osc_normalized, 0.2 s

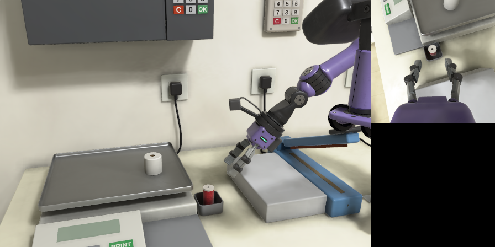R 287 305 113, 43 47 -77, 72 -69 -1, 52. Camera -149 858 462, 69 -65 -33, -69 -72 -1

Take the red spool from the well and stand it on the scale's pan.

[0.051, 0.064, -0.116, 0.012, -0.022, 0.029, -0.26]
